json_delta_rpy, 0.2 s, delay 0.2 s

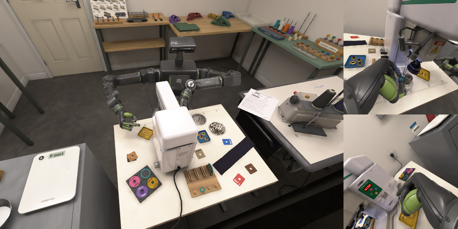R 584 -285 857, 34 92 -18, 94 -35 0, 0, tips 21 44 80, 17 48 125, 6 44 74, -10 40 66, -22 39 60. L 494 -106 828, 18 -75 -63, -98 -21 -2, 6, tips 18 -31 107, 18 -62 108, 6 -44 68, -10 -41 61, -22 -40 55. Base. Camera 1123 -174 1515, -68 9 -73, 8 100 4

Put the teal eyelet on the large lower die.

{"left": {"position": {"x": 2.3, "y": -4.3, "z": 0.0}, "grip": 0.04}}
